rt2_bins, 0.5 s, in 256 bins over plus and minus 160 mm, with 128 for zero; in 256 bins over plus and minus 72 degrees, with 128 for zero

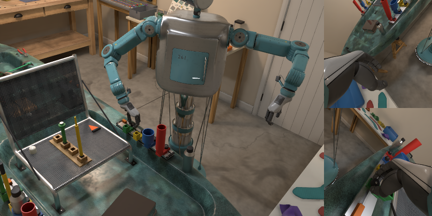R 328 -254 29, 0 0 -100, 48 88 0, 20, tips 15 27 124, 24 62 125, 6 62 125. L 364 459 245, -24 20 -95, -73 61 31, 40, tips 15 -19 124, 24 -74 125, 6 -74 126. Base. Camera 1652 123 1066, -82 -14 -55, -21 98 6

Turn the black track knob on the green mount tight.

0 128 127 129 128 129 73 240 128 128 128 128 128 128 128 128 128 128 128 128 128 128 128 149 128 128 128 128 128 128 128 128 128 128 128 128
